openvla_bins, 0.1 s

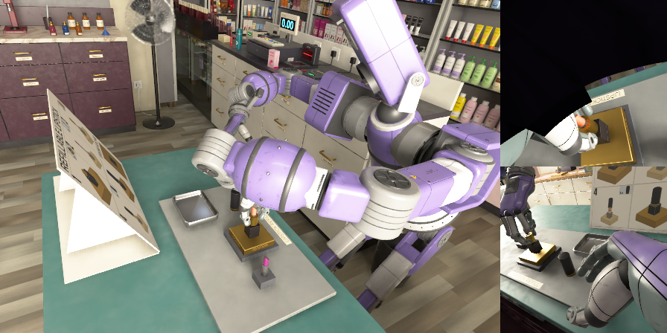R -15 -25 939, 41 91 -7, -74 29 -60, 44, tips 15 17 124, 24 77 126, 7 76 125, -10 40 66. L 8 114 731, -7 85 52, -69 34 -64, 24, tips 15 -27 124, 23 -66 125, 6 -66 125, -10 -40 66. Base. Camera 566, 8 -85 -52

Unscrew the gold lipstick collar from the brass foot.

128 128 128 128 128 128 118 128 128 128 128 128 128 128 128 128 128 128 128 128 128 128 128 128 128 46 128 125 128 128 130 128 128 131 128 128 128 128 128 128 128
